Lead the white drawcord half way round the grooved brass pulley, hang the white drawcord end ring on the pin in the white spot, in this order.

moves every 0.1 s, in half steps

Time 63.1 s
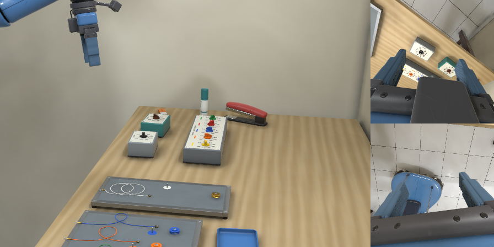C518 R395587501519598501514499401094e306550499 L442577616514599492473511596094e359546607

hold
B502501498
B506502491
B511504483
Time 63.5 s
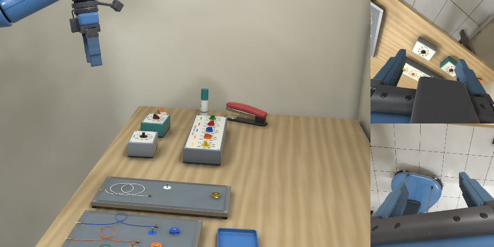C518 R395587499519598501512498401094e307550499 L444576613514599492475511596094e361546607

B517505475
B523507467
B527508460
R504502498 L504502498 B530509455
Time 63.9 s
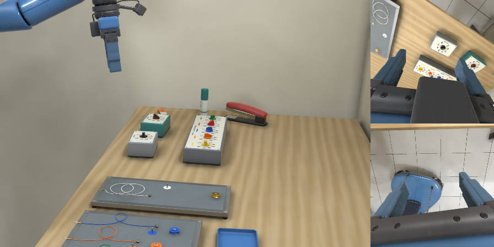C518 R400587489519598499502498400094e311550499 L461577597513599491485511598094e376546600

B533510451
B535511449
B536511447
B536510447
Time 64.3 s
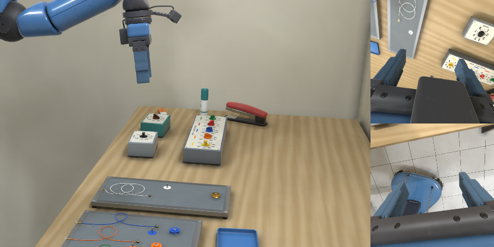C518 R404587473519598496486498401094e318550497 L482577570512599489501511599094e398546587

B535510448
B533510451
B530509456
B526508461
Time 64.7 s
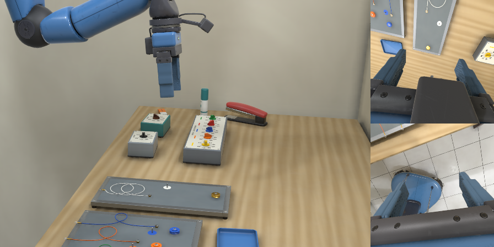C518 R406588458518598493471499404094e324550494 L497577543510599487515511598094e417546572

B521507468
B516506475
B511504484
B505502492
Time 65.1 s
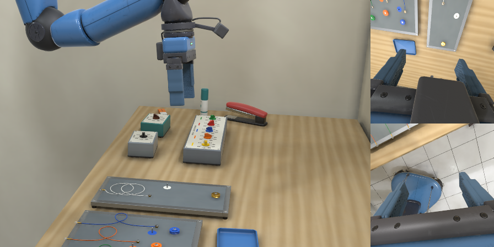C518 R406588451517598492465499406094e327550493 L503577530509599487522511597094e426546562

hold
hold
hold
hold
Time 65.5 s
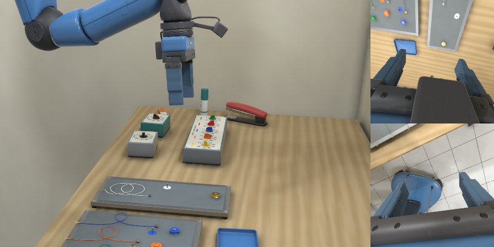C518 R405587452517598492465498406094e327550493 L502577530509599486522511597094e426546562

hold
L506504492498488499481
L510506487497474495500
L508512483493456492500
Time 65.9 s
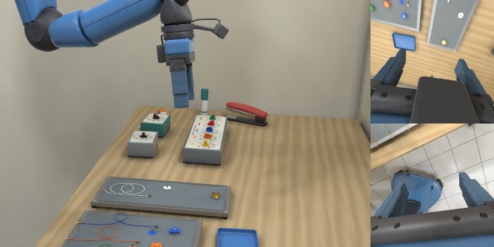C518 R406588452517598492465499406094e327550493 L504578528513598486508513599090e425546562

L506518479489440491500
L504526478483430492500
L500530477481426492500
L496534479479426494500
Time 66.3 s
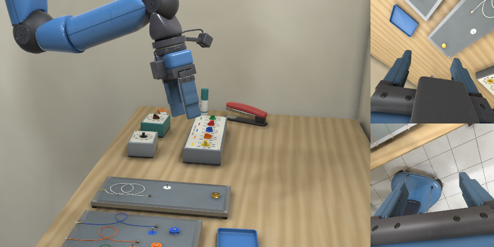C518 R405587452517598492465499406094e327550493 L504584523527595485458525587075e419547563

L489536481478428496500
L481538488475428496500
L478538493472428496500
L474538495471430498500
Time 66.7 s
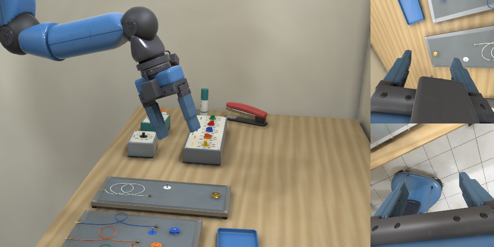C518 R405587452517598492465499406094e327550493 L500593520538591485421540546075e409549566

L470538497470432499500
L466540501469434501500
L462540506468434502500
L457540509468436502500
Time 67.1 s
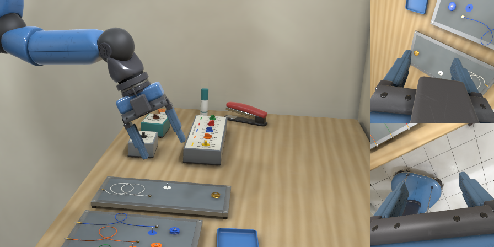C518 R405587452517598492465499406094e327550493 L492602521545588484411544491075e399550571

L453540514466436504500
L450540519465438506500
L447540522465438506500
L443540527465438508500
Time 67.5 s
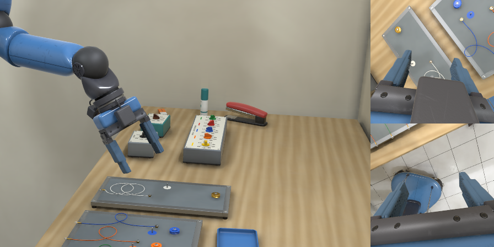C518 R405587452517598492465499406094e327550493 L481611525549586484426532440075e389549579

L440540532465438508500
L437540535467440510500
L439538539470444509500
L448530538475452509500
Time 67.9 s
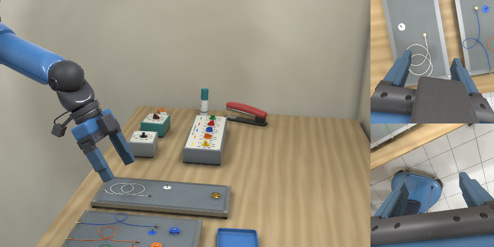C518 R405587452517598492465499406094e327550493 L467619533550585486459509409075e379546587

L457522532481462508500
L470516522488474506500
L483510515493484505500
L492504507
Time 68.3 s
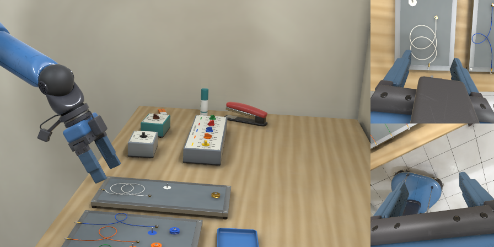C518 R405587452517598492465499406094e327550493 L462622538549586487475500403075e374543591

hold
L500500500
hold
L500500500500500500460
L500506500500498500460
L502512501500494500460
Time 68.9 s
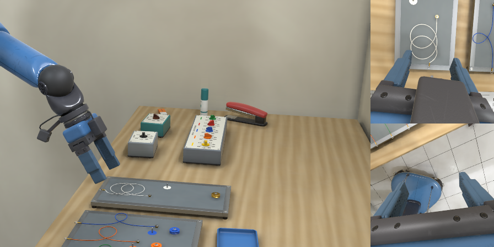C518 R405587452517598492465499406094e327550493 L461623538549587488476500403067e374543591

L502514501500492500460
L500516500500494500460
L500518500500494500472
L502518501500494500500
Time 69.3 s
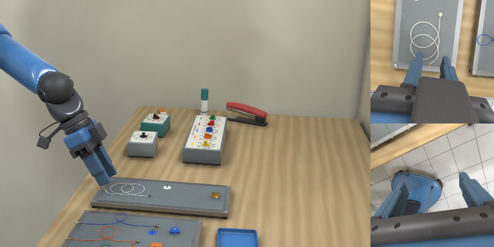C518 R405587452517598492465499406094e327550493 L462627538549587490481500402035e376544591

L502518501500494500500
L499518502
L500514500
L500512500
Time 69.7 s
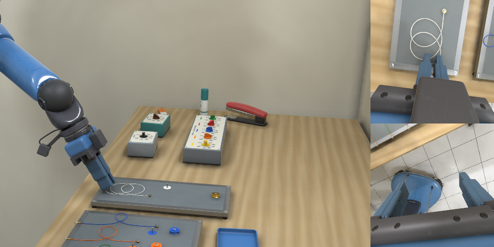C518 R405587452517598492465499406094e327550493 L462631538549587492484500401009e378545590

L500508500
L500504500
L500502500500500500491
hold
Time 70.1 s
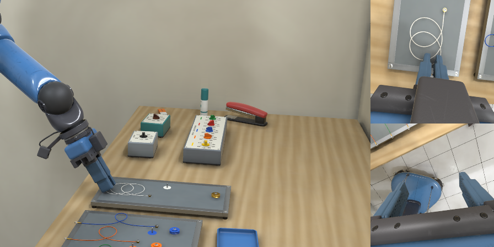C518 R405587452517598492465499406094e327550493 L462631538550586492484500401009e378545590

hold
hold
hold
hold
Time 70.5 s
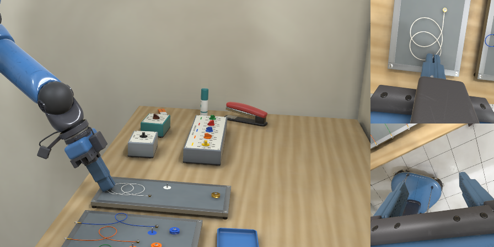C518 R405587452517598492465499406094e327550493 L462631538550586492484500401002e378545590

L501488498
L506470499
L519446495
L537434488501500498500
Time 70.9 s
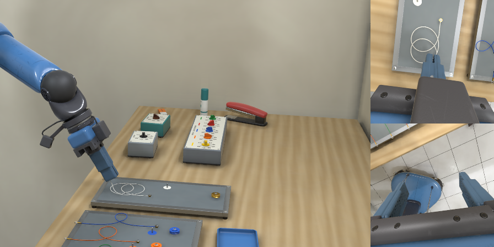C518 R405587452517598492465499406094e327550493 L465623537550586492484500401002e377545590

L562442480500500497500
L582460473498498496500
L595474470
L599484468500500497500
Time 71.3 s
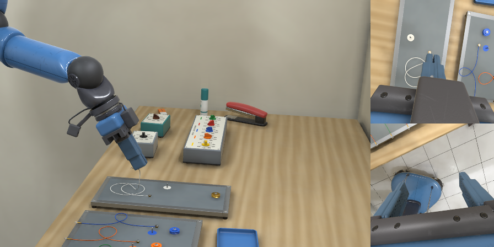C518 R405587452517598492465499406094e327550493 L483615531552585491484499401002e386548581

L598500473501500496500
L594516477
L590532482500500497500
L585542488500500497500
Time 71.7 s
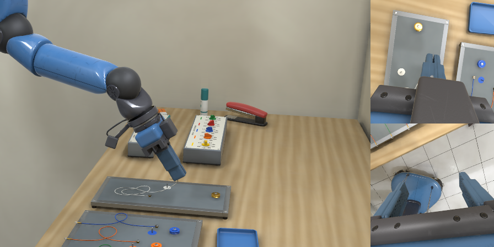C518 R405587452517598492465499406094e327550493 L504620527553584492484500401002e403550569

L583546491500500497500
L580542492500500497500
L573532494500500497500
L565524498500500497500
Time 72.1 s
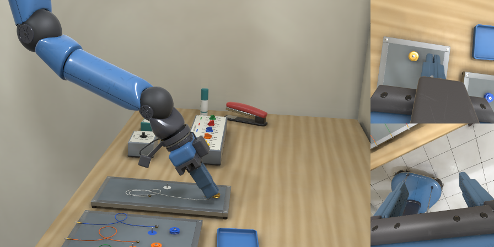C518 R405587452517598492465499406094e327550493 L522628525555583491484500401002e421547561

L561516507
L556506516
L542502533498500499500
L527500547
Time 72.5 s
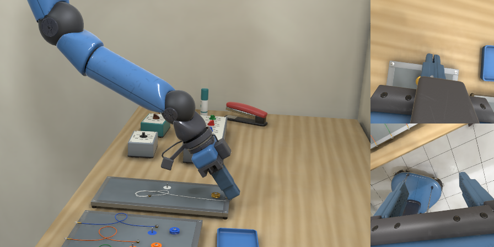C518 R405588452517598492465499406094e327550493 L533630531556583491484500401002e434542558

L506500553
L488498554
L464498546
L448498530502500501500
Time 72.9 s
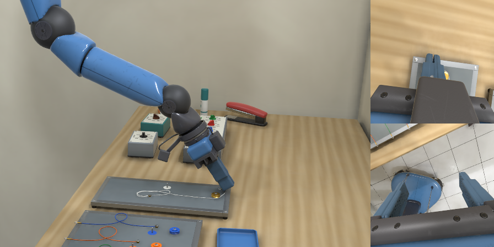C518 R405587452517598492465499406094e327550493 L528630541556583491484499401002e428545564

L434498517502500504500
L425496508502500507500
L422492505502500507500
L425490505501500506500
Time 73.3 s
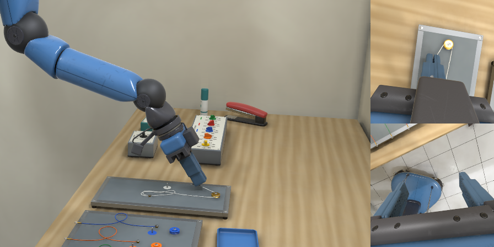C518 R405588452517598492465499406094e327550493 L512628543552585492484500401002e412549568

L434494504501500506500
L446498504
L460500502500500503500
L473500502
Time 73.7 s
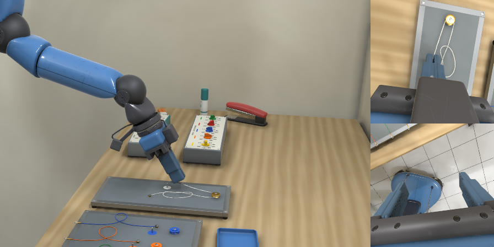C518 R405587452517598492465499406094e327550493 L501628544550586492484500401002e401550571

L487500500
hold
L500500500
hold
hold
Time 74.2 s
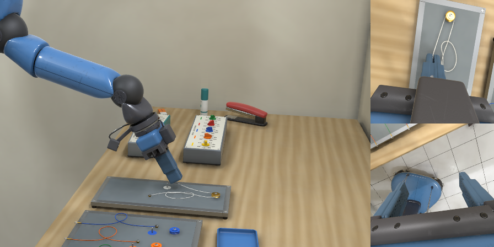C518 R405587452517598492465499406094e327550493 L500628544549587492484500401002e399550571

hold
hold
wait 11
L500502500
L500504500
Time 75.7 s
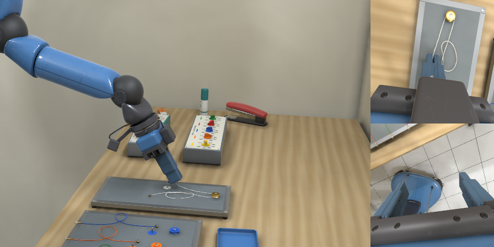C518 R405587452517598492465499406094e327550493 L500628544549587492484500401002e400550571

L500504500
L500504500
L500506500
L499506502
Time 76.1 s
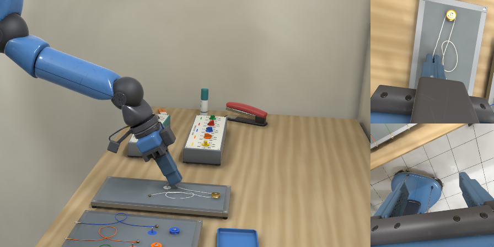C518 R405587452517598492465499406094e327550493 L500629544549587492484500401002e400550571

L502506501
L502504501
hold
L500500500
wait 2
L500504500
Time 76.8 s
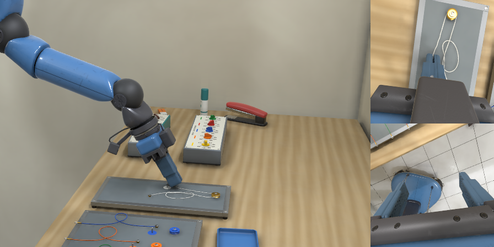C518 R405587452517598492465499406094e327550493 L500630544549587492484500401002e400550571

L500506500500500500514
L500504500
hold
hold
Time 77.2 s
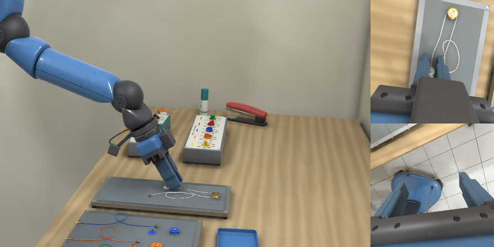C518 R405587452517598492465499406094e327550493 L500631544549587492484500401016e401550571

L500498500500500500514
L500490500
L498478499500500500540
L494460501500500500540
